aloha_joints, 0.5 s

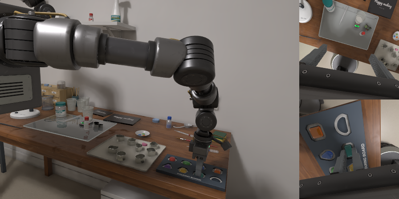R joints 88 57 -122 73 -57 8 10, 500 -555 786, 0 0 -100, -99 -16 0, 15. L joints 143 27 -111 132 -70 25 -153, 425 201 1161, 25 7 -97, 28 -96 0, 110. Torso joints 734. Base. Camera -191 -743 1209, 83 51 -22, 54 -84 6
[2.491, 0.479, -1.931, 2.300, -1.228, 0.431, -2.669, 1.00, 1.532, 0.993, -2.138, 1.281, -0.987, 0.143, 0.178, 0.14, 0.734, 0.000, 0.000, 0.000]

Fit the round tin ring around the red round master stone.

[2.491, 0.479, -1.931, 2.300, -1.228, 0.431, -2.669, 1.00, 1.536, 0.994, -2.137, 1.282, -0.991, 0.143, 0.178, 0.40, 0.734, 0.000, 0.000, 0.000]
